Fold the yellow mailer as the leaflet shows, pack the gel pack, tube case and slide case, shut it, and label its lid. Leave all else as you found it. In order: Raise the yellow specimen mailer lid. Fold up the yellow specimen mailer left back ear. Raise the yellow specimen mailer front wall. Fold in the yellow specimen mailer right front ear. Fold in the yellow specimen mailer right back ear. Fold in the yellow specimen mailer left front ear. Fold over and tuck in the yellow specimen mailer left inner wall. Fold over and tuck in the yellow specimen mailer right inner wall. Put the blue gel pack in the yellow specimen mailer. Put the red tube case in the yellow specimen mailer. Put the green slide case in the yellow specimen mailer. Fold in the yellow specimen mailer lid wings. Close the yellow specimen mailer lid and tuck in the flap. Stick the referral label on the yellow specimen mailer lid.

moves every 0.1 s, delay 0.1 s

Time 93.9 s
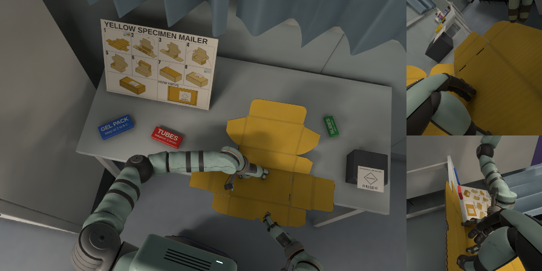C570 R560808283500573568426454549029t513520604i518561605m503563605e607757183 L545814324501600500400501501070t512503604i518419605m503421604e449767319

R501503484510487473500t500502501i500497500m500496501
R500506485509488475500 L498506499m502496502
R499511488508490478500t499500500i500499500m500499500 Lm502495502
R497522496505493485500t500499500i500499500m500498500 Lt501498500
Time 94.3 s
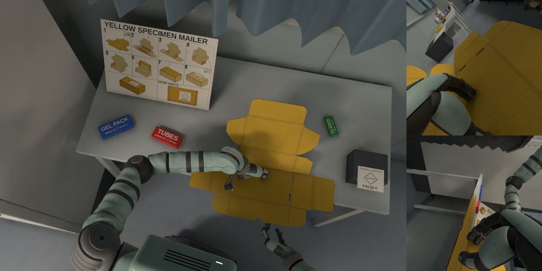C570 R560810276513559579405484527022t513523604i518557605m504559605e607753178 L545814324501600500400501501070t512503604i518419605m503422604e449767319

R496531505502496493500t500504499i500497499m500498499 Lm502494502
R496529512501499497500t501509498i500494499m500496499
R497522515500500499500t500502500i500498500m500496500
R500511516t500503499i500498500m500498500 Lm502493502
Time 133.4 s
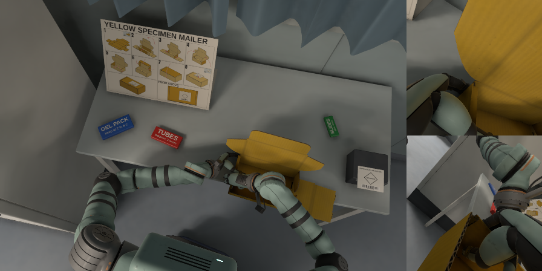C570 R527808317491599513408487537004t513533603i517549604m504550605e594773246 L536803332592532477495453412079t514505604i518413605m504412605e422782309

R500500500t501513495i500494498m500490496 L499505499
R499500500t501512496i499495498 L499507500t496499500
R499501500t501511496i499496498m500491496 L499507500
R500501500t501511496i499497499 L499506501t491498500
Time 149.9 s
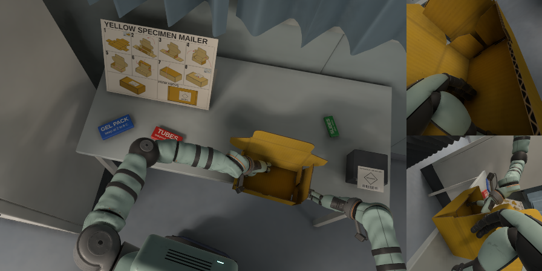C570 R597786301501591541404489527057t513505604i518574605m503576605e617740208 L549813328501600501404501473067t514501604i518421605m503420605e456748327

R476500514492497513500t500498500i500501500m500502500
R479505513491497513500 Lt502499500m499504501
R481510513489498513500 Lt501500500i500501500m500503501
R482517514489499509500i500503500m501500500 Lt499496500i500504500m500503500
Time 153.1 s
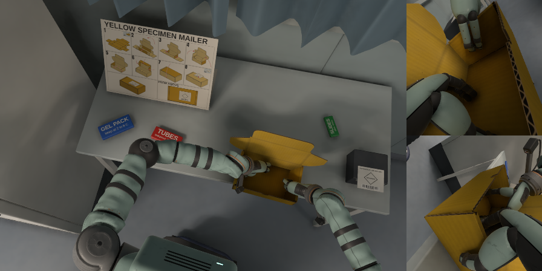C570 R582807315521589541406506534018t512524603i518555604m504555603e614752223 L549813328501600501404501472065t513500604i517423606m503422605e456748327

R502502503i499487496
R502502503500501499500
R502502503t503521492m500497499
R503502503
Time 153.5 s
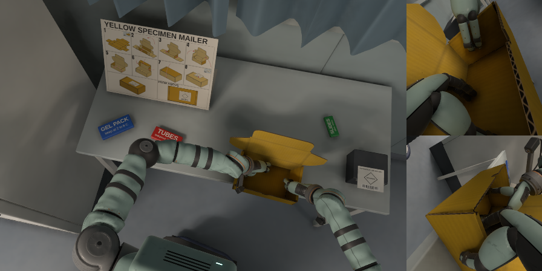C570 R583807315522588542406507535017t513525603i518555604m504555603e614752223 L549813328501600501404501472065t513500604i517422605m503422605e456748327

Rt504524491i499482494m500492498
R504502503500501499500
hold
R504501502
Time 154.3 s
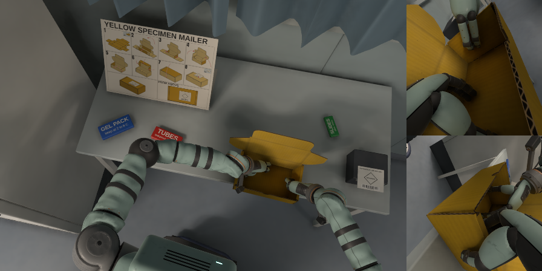C570 R584807316523588541407508535009t513529602i516551604m503552603e614752223 L549813328501600501404501472065t514500604i517422605m503422605e456748327

R499496501i501487496m500493498
Rt502520492m500496500
Rt502521491i500487495
Rt502522490i498486494m501494498
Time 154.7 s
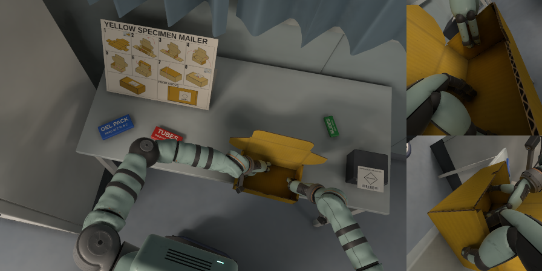C570 R584807316523588541407508535004t514531602i518548604m503549603e614751223 L549813328501600501404501472065t514500604i517422605m503422605e456748327

Rt502523490
R499500501501499501500t501518493i500488496m500495498
R499504501501498503500t501515495i502491497m500496499
R500508501501497505500t501512496i502492498m500497499
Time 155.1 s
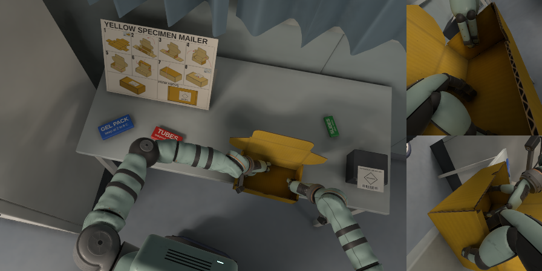C570 R584807316522588543406506534004t513531603i517547604m504549603e614752223 L549813328501600501404501472065t514500604i517422605m503422605e456748327

R500512501502497506500t501511496i500495498m500498499
R500515501501498505500t502510497i499496499
R500515501500499503500t503509498i499497499m500499500
R500512501
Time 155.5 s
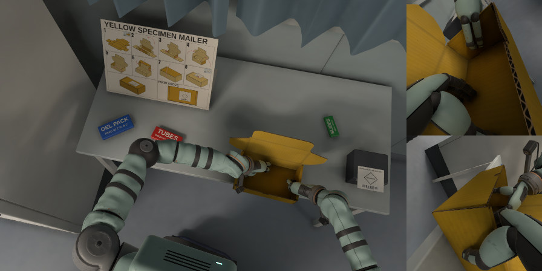C570 R584810316514588545405499531005t511530603i518547604m504548603e613755222 L549813328501600501404501472065t513499604i517422605m503422605e456748327

Rt504509498
Ri500497499
Rt504508497
R499504500i500498499
R499503500t505510497i500497499m500498499 L498505499
R499500500 L498504499
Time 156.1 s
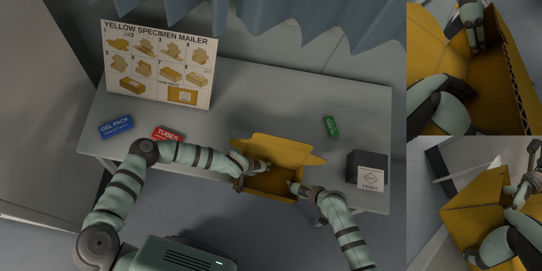C570 R584812316514588545405499531006t511530604i517547604m504549603e612757222 L549813328501600501404501472065t513499604i517422605m503422605e456748327

R499498500t505511497i500496499m500497499 L498503499
hold
hold
hold
B501498503
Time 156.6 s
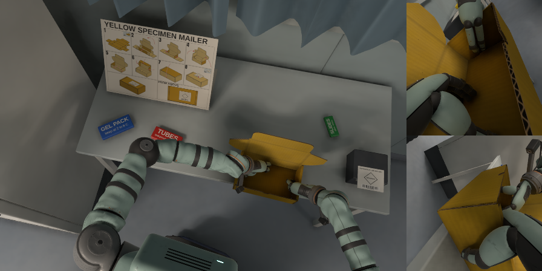C570 R584812316514588545405499531005t512530604i518547605m504549603e612756222 L549813328501600501404501472065t514500604i518422605m503422605e456748327

B503489511
B507477524
B511466538
Ri500495498m500496498 B515456549
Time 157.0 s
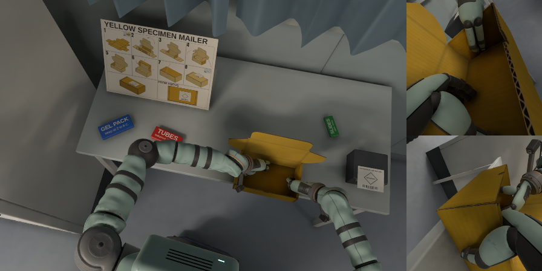C570 R585811321512588546403499526005t513530604i518547605m504549604e621757230 L549813331501600501405501468065t514500604i518422605m503423605e458748324

B517448557
B519443562
R501500500 B521441564
B521442563
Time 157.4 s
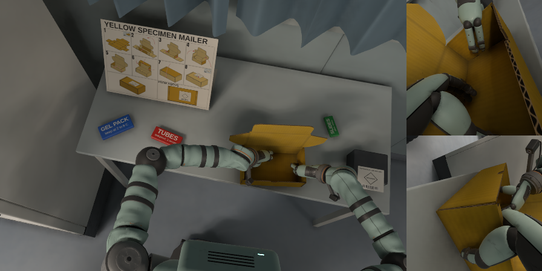C570 R590811335504588547401499511005t513530604i518547605m504549603e637757248 L553813339501600501411501454065t514501604i518422605m504424605e463748319

B519446560
B516452553
B513461543
B510471532
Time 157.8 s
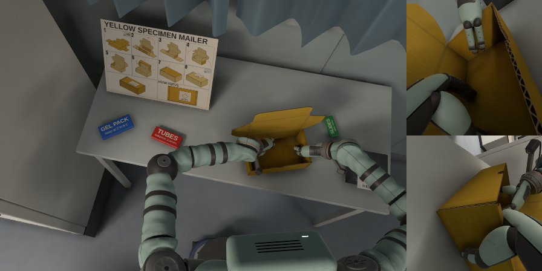C570 R594812352495588547400498493005t513530604i518547604m504549603e655756276 L557813350500600501421501438065t514501604i518422605m504424605e470748313

B505484518
hold
hold
hold
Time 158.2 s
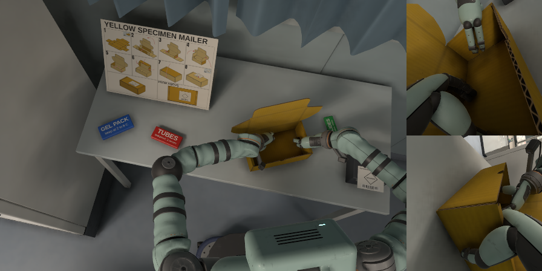C570 R594812359492588546401498486005t513530604i518547604m504548603e660756286 L557813354500600501425501434065t514500604i518422605m504424605e472748312

hold
L500503500
hold
hold
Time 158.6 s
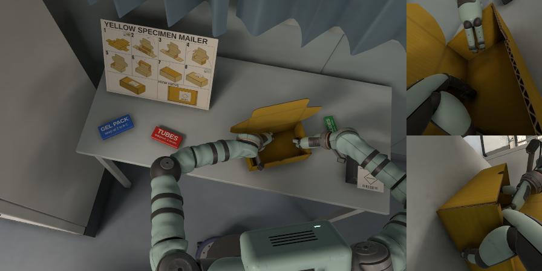C570 R593812358492588546401499486005t513530604i518547604m504549603e659756286 L556813354500600501425501434065t513500604i518422605m504424605e473748312

R493499501500504500500 L493499505500504500500
R487499501500507500500 L487499511500507500500
R484499501500508500500 L484499513500508500500
R483499501500509500500 L483499513500508500500m500498500
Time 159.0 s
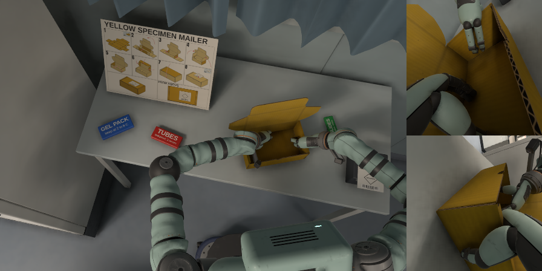C570 R591812359495588547400499492005t513530604i518547604m504548603e659756286 L554813356500600501422501438065t513500604i518422605m504423605e471747312

R483499501500509500500 L484499512500508500500m499498500
R484498501500508500500 L485499511499508500500m499497500
R488499500500506500500 L489499508499506500500
R493499500 L493496504500504500500
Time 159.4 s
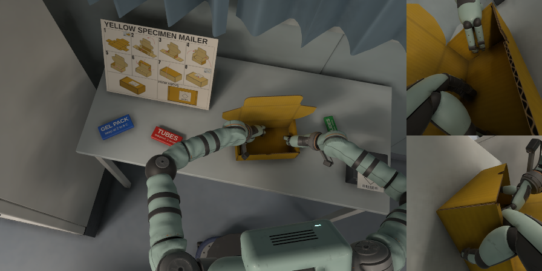C570 R585811360501588547400499505005t513530604i518547604m504548603e656758289 L547813362500600501414501448065t513500604i518422605m503422605e469746312

R496499499501502501500i499497500 L496477499
R498499499t503509498m500497499 L498457495t500501500i500499500
R499499499500500500500 L496451493500498500500
Rt503510497 L491454492500496500500e485468501
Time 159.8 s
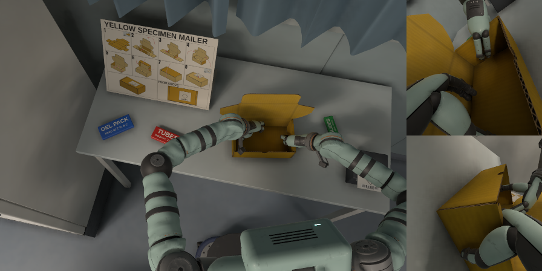C570 R583811360502588547400498508005t513530604i518548605m504549604e656759289 L545801362500600501413501451067t513500604i518421605m503420605e464737313

R499499499t502509497 L479466492499492500500e477472496
Rt503510496i500496498 L466478491499488500500i500499500
Rt502508498i500497499m500497499 L456486490500484500500
Rt503509497i500496498 L450492490500481500500t500501500
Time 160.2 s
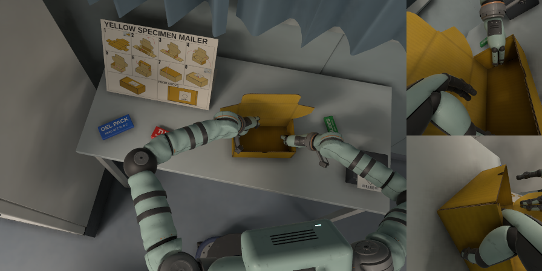C570 R583811360502588547400498508005t513530604i518548605m504549604e656759289 L537789360500600501419501441068t512501604i518421605m503420605e455728311

Rt503510497m500496498 L448495492499481500500
Rt503512496i499495498 L448496495499482500500
Rt503508498i499497499m500497499 L448498498499482500500
L448499501499482500500t500501500i500499500m500499500
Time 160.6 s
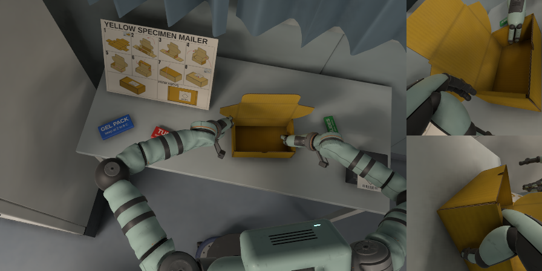C570 R583811360502588547400498508005t513530604i518548605m503549604e656759289 L512786357500600501441501419069t512502604i518420605m503420605e435723299

Ri500497499 L449500504500483500500
L449501507500484501500
L449501509499484501500
L449501509500484500500i500499500m500499500e487495484
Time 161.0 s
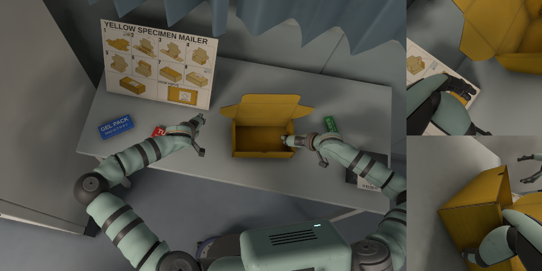C570 R583811360502588547400498508006t513530604i518548605m503549604e656759289 L492787359500600501461501408071t512503604i518419605m503419605e427722292

L449501509500484500500
L449501509500484500500t500501500
L449502509500483501500
L449501510500483501500m501499500
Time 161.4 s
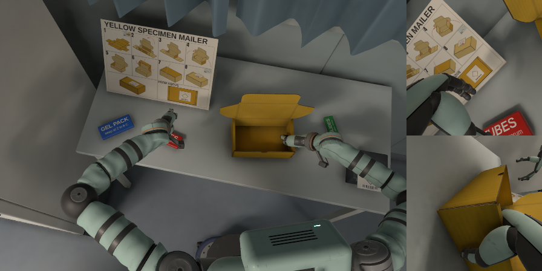C570 R583811360502588547400498508006t513530605i518548605m503549604e655758289 L469788363501600500485501401072t512503604i518418605m503419605e422720285

Rt502508497 L449501510500484500500
L450501509500484500500i500499500
L450501509500484501500m500499500
L449501509500484501500t500501500e500501500
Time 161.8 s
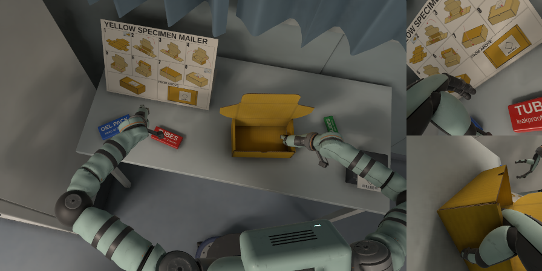C570 R583811360503588547400499508006t513530604i518548605m503549604e655758289 L447789368501600500510500401073t512504604i518418605m504418605e419721281

L450501509500484501500e502502504
L452502509500485501500m500499500e504504507
Rt502509497i500496499 L460507508501487501500
Rt502508498i500497499 L470512506501490501500i500499500
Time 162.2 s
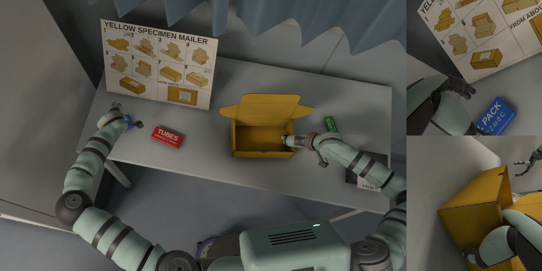C570 R583811360503588547400499508006t513530604i518548605m503549604e655759289 L422791373501600500536499407075t512505604i518417605m504417605e420722282

L483520503500494500500
L495524501
L500516499
hold
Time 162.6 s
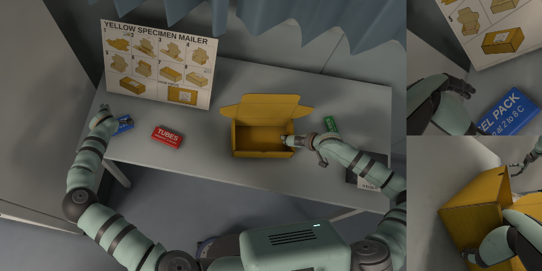C570 R582811360503588547400499508006t512530604i518548605m503549604e655759289 L416800375501600499543499410076t512505604i518416605m504417605e421728285

L501499499
hold
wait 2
R501500499 L501497499
hold
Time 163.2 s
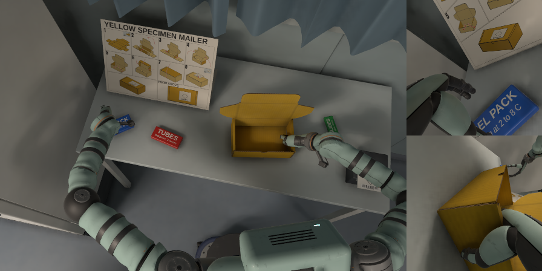C570 R582811360503588547400499508006t512530604i518548605m503549604e655759289 L416801375501600500543499410076t512505604i518416605m504417605e421728285

hold
R501500499t503509497i499496499m500496498
Rt503511496i499495498
Rm501495497
Rt503512496i500494498m501494497 L502504498i500501500
L503514498501500501500
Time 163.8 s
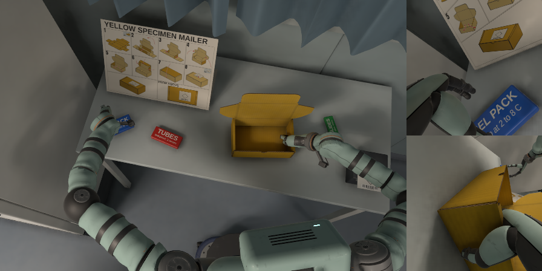C570 R583812360503588547400499508005t512531604i517548605m504549604e656759289 L416801375501600500543500410076t512505604i518416605m504417605e421728285

L503519498t500497501m500501500
L502518498t501492501i500503501m500502500
L501515499t500497500i500502500
L501513499t500498500m500501500
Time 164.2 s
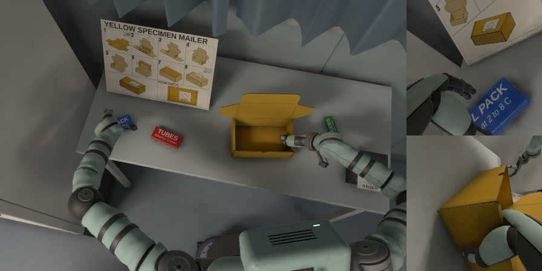C570 R583812360503588547400499508005t513531604i518548605m504549603e656759289 L416810374500600500543500410068t513500605i518419606m504418605e423733286

L501509499t500493500i500505500m500503500
L501503499t500500499i500502500
Lt500495500i500502500
Lt500504500i500499500
